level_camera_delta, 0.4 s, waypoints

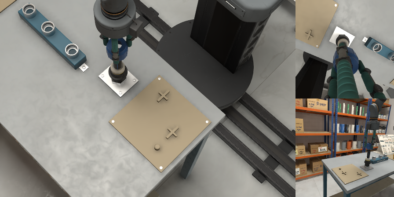R -47 1193 625, 0 100 0, -89 0 -46, 56. Camera 1404, 3 93 37, 100 -3 0

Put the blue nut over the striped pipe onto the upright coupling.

R499564500500458500495
